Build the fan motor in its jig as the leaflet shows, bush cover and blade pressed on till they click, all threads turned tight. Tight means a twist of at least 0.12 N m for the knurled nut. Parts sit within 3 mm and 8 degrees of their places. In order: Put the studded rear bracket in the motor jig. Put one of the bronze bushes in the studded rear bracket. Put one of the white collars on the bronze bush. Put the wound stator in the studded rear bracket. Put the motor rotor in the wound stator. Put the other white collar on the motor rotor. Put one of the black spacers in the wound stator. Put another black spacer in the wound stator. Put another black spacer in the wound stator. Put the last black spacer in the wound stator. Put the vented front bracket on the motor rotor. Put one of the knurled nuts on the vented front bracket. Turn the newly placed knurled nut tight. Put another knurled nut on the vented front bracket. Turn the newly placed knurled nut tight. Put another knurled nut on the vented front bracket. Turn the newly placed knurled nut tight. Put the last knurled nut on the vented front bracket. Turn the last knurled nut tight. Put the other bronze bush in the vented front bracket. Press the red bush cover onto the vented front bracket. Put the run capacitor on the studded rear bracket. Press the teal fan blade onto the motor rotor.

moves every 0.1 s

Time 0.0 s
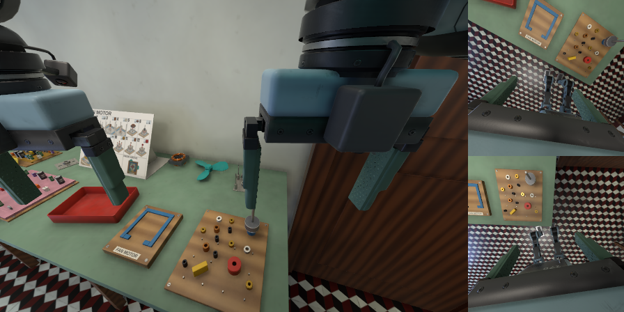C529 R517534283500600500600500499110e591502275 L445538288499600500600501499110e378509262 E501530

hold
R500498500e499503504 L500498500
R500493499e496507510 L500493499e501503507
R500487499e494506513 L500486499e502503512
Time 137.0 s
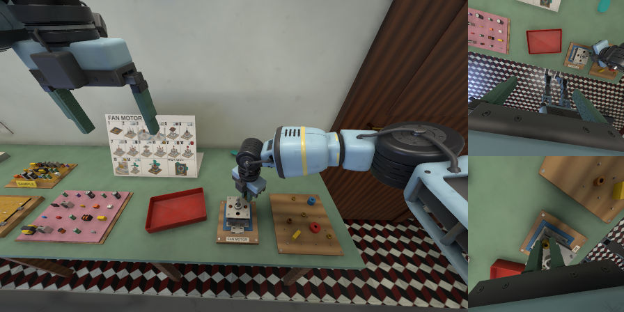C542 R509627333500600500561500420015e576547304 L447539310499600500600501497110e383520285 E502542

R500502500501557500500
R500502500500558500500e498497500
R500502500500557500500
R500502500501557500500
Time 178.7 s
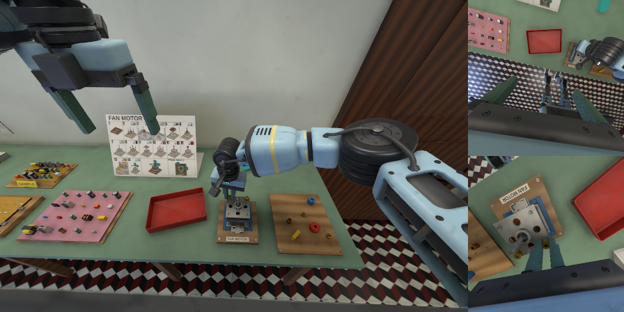C542 R493627334500600500406500534014e560547306 L447540310499600500600501497110e383520285 E502542

R500502501500558500500
R500502501500557499500
R500502501501557499500e497494500
R500502501501557500500
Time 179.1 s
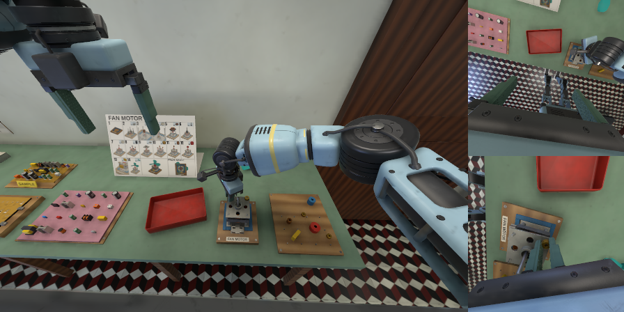C542 R493627334500600500464500593014e559545305 L447539310499600500600501497110e383520285 E502542

R500502501501554500500
R500502501500534500500
R500502500500512500500
hold
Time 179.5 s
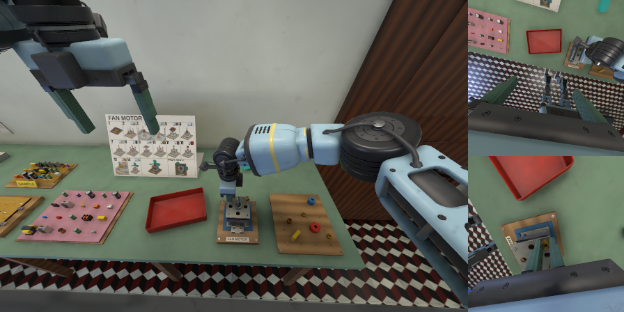C542 R493627334499600500505500600014e559544305 L447539310499600500600501497110e383520285 E502542

hold
R500502500500500500510
R500502500500499500509
hold
R500502500500500500500
hold
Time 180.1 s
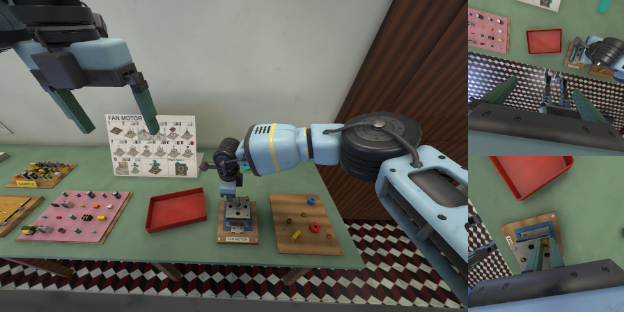C542 R493627334499600500505500600014e559544305 L447539310499600500600501497110e383520285 E502542

hold
hold
hold
R500499500500496500500
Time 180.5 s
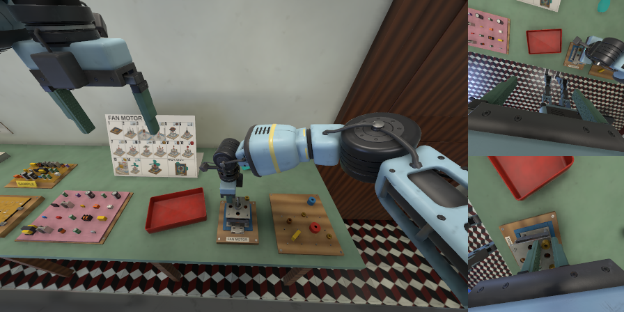C542 R493628334499600500505500600023e559544305 L447539310499600500600501497110e383520285 E502542

R500500500500476500500
R500500500500455500500
R500500500499447500500
R501500500499445500500
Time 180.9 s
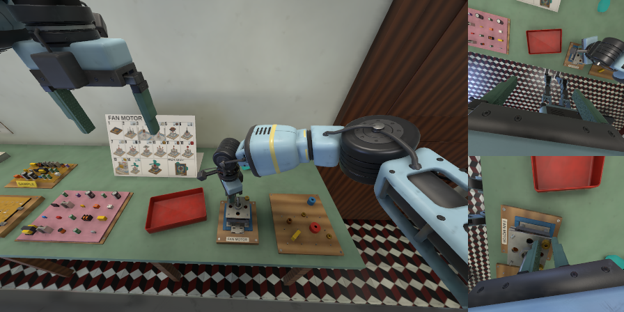C542 R493627334500600500451500587023e560546305 L447539310499600500600501497110e383520285 E502542

R500500500500445500500
R500500500500444500500e500501500
R500501500499444500500
R500500500499445500500
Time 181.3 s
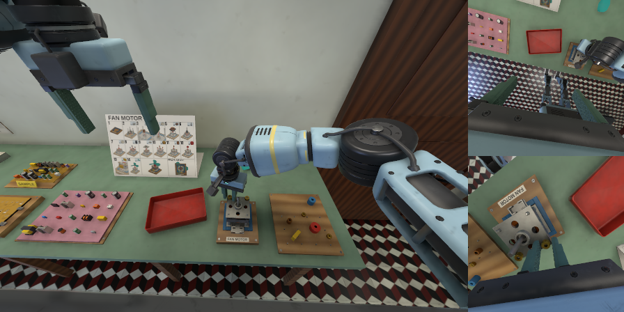C542 R493627334500600499402500521023e560547305 L447539310499600500600501497110e383520285 E502542

R500500500500445501500
R500500500500444501500
R501501500500444500500
R500500500500444500500
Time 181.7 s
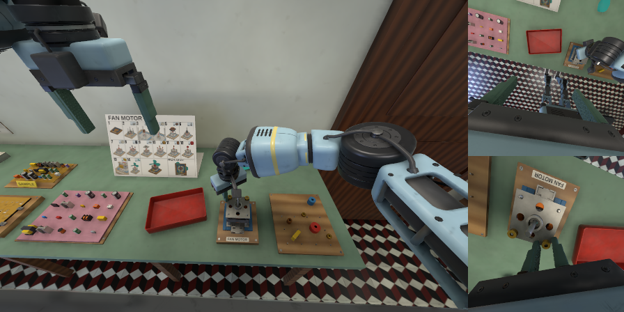C542 R493627334500600500419500441023e560549305 L447539310499600500600501497110e383520285 E502542

R500500500499444500500
R500500500499445500500e499499500
R500500500500445500500
R500500500500444500500
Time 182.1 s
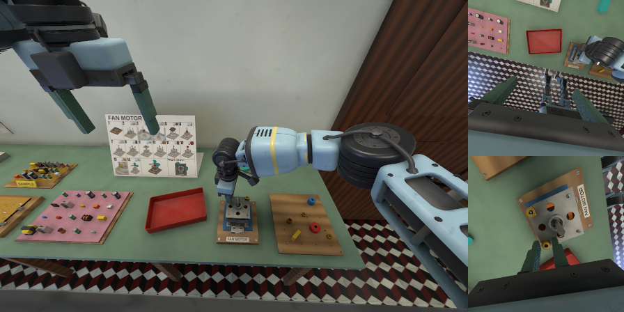C542 R493627334501600500491500400023e560549305 L447539310499600500600501497110e383520285 E502542

R500500500499445500500
R500500501499445500500
R500501501499444501500
R500501500499444501500
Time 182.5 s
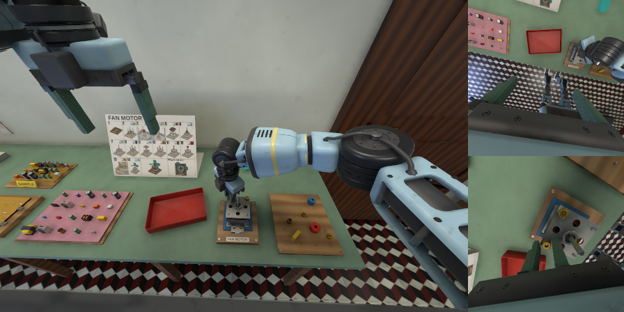C542 R493627334500600500569500427023e561550305 L447539310499600500600501497110e383520285 E502542

R500500500500445500500
R500499500500444500500
R500500500500444500500
R500500500500445500500e500498500
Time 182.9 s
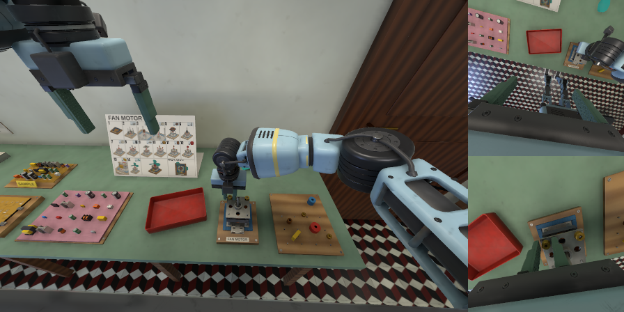C542 R493627334500600501600500503023e562551305 L447539310499600500600501497110e383520285 E502542

R500500500499445500500
R500500500499448500500
R500501499500468500500
R500500500500489500500
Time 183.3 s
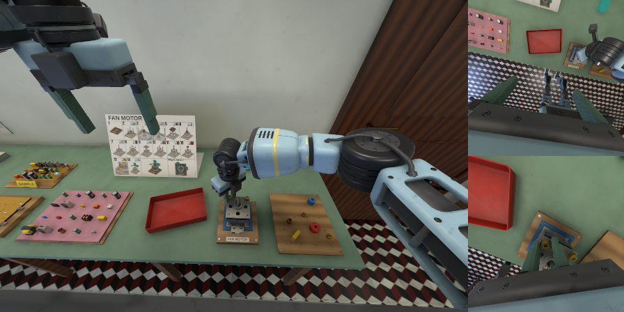C542 R493628334500600500575500566023e562551305 L447539310499600500600501497110e383520285 E502542

hold
hold
R500500500500501500486
hold
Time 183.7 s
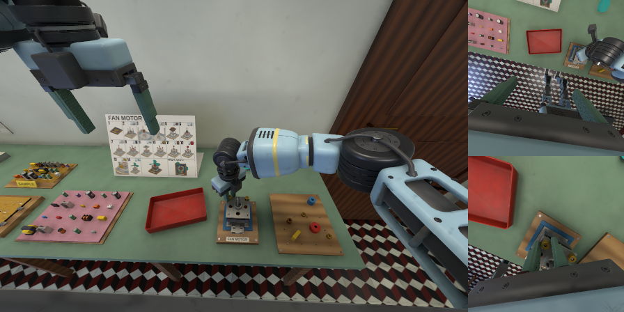C542 R493627334500600500574500567015e562551305 L447539310499600500600501497110e383520285 E502542

hold
hold
R501500500500504500495
R501500500500523500500
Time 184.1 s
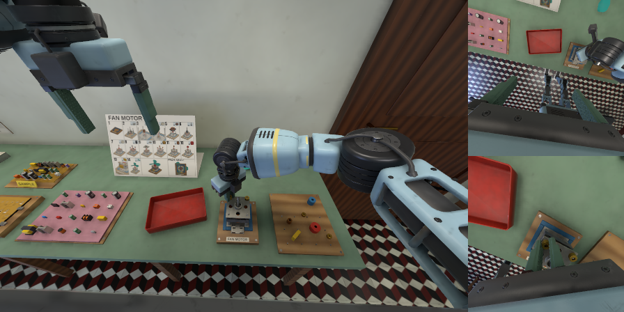C542 R493627334500600500579500562014e562551305 L447539310499600500600501497110e384520285 E502542

R501500500501544500500
R501500500501554499500
R501500500500555499500e498496500
R501500499500555500500
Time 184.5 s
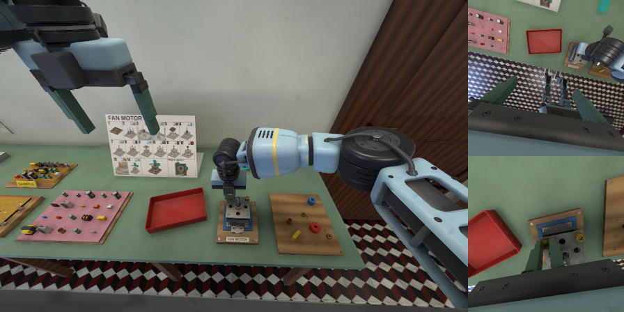C542 R493627334500600500599500487014e562551305 L447539310499600500600501497110e384520285 E502542

R501500499500556500500
R501500499500556499500
R500500499500555499500
R500500499501555500500
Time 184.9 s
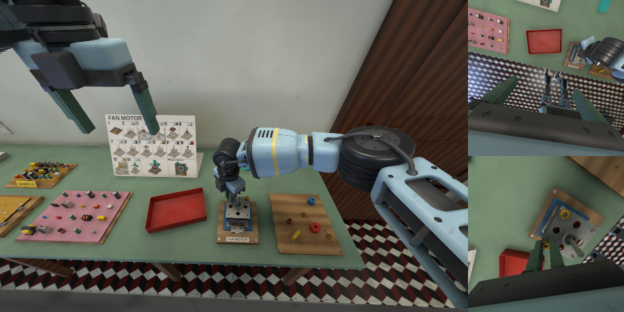C542 R493627334500600500556500417014e561550305 L447539310499600500600501497110e383520285 E502542

R500500499501555500500e498496500
R500500499500556500500
R500500499500556500500
R499500499500555499500
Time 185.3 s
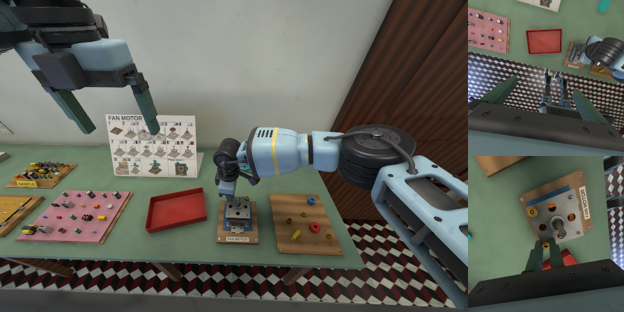C542 R493628334500600500475500403014e561550305 L447540310499600500600501497110e383520285 E502542

R499500499500555499500
R499500499501556500500e498496500
R499500499501555500500
R499500500500556500500
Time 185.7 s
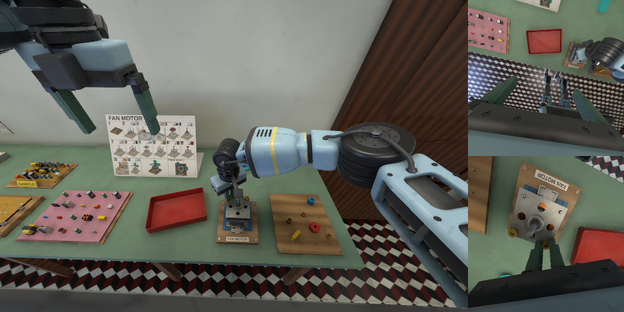C542 R493628334500600499411500455014e560549305 L447540310499600500600501497110e383520285 E502542

R499500500500556500500
R499500500501555500500
R499500500501555500500e498494501
R499500500500556500500
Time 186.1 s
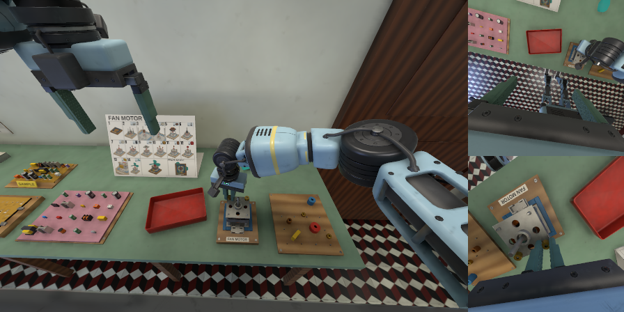C542 R492628333500600500407500537014e560547305 L447540310499600500600501497110e383520285 E502542

R499500501500556500500
R500500501500556500500
R500500501500556499500
R500500501500555499500
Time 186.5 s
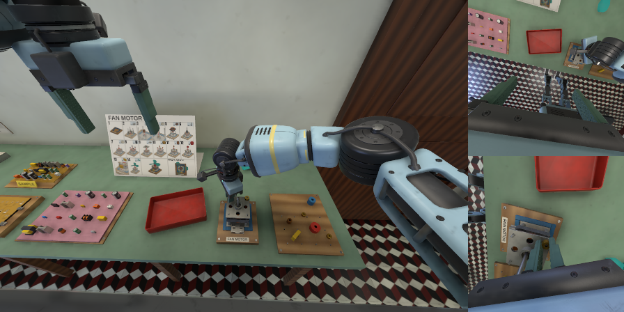C542 R492628334500600500466500594014e560546305 L447539310499600500600501497110e383520285 E502542

R500500501501551500500
R500500501501532500500e498494500
R500500501500512500500
hold
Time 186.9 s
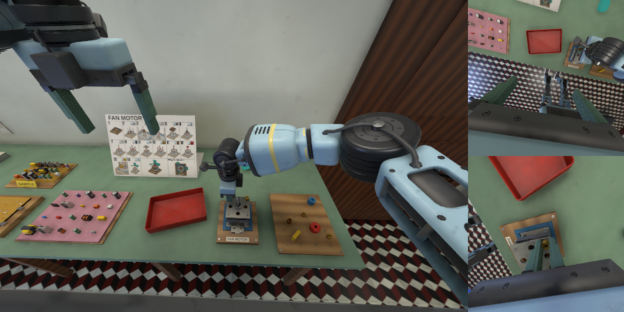C542 R492627334499600500505500600014e559544305 L447539310499600500600501497110e383520285 E502542

hold
R500500500500499500510
R500500500500500500509
R500500500500500500500
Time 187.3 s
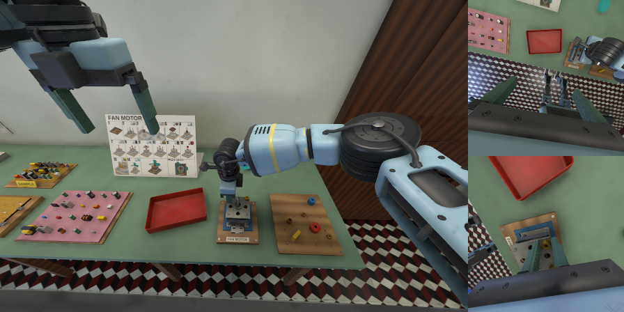C542 R492627334499600500505500600023e559544305 L447539310499600500600501497110e383519285 E502542

hold
R500500500500487500500
R500500500500465500500
R500500500500450500500
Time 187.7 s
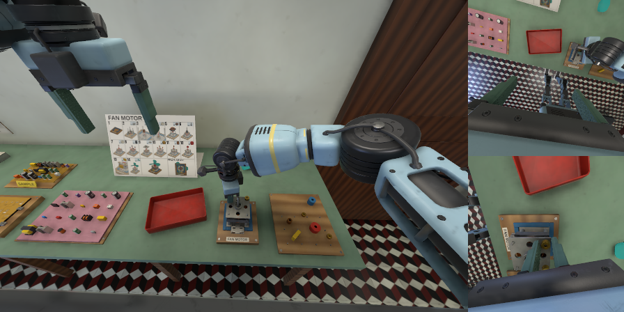C542 R492627334499600500470500595023e559545305 L447539310499600500600501497110e383519285 E502542

R500500499499445500500
R500500499499444500500
R500500500500444500500
R501500500500444500500
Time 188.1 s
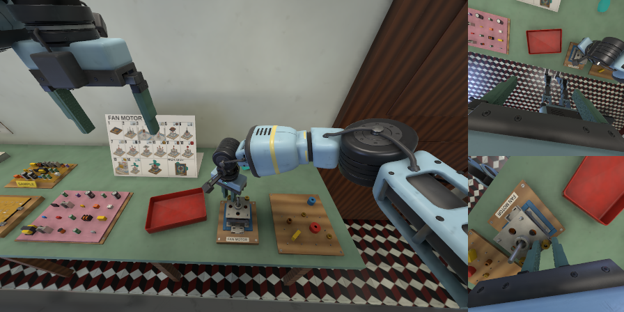C542 R492627333500600500409500541023e560547305 L447539310499600500600501497110e383519285 E502542

R501500500500445500500
R500500500500445500500
R500501500499444500500
R500500500499444500500e500500500
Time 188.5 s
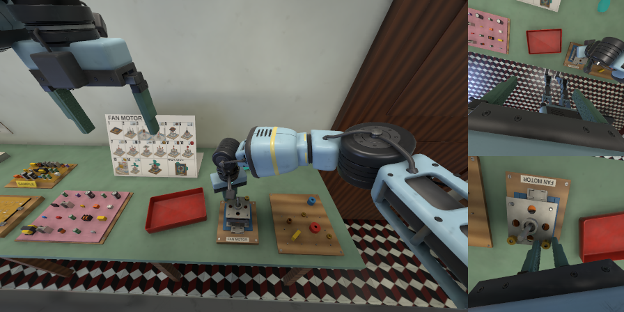C542 R493628333501600499409500459023e560549305 L447539310499600500600501497110e383519285 E502542

R500500500500445501500
R500500500500445501500
R501500500500445500500
R500500500500444500500
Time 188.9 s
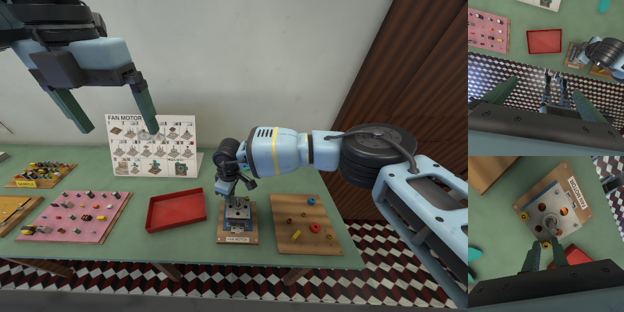C542 R493627333500600500470500405023e561549305 L447539310499600500600501497110e383519285 E502542

R500500500499444500500
R500500500499445500500
R500500500500445500500
R500500500500445500500e499499499
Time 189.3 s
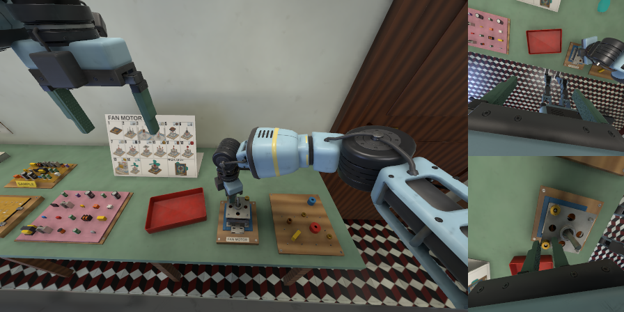C542 R493627333500600500551500414023e561550305 L447539310499600500600501497110e383519285 E502542

R500500500499444500500
R499500500499444500500
R500502500500444500500
R500499501500444500500
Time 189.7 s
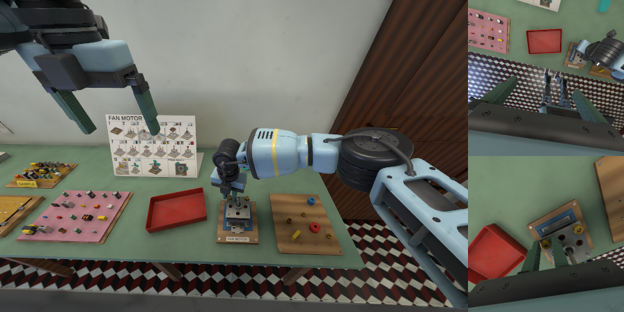C542 R493628334500600501598500482023e561551305 L447540310499600500600501497110e383520285 E502542

R500500500499445500500
R500500499499445500500
R500500500500444500500
R500500500500457500500
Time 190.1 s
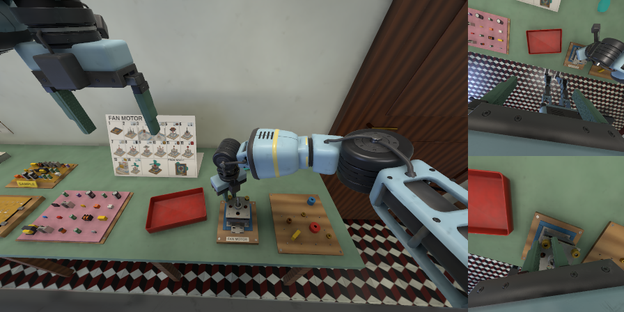C542 R493628334500600501580500560023e562552305 L447540310499600500600501497110e383520285 E502542

R500500500500480500500
R500500500500495500500
hold
hold
R500500500500500500487
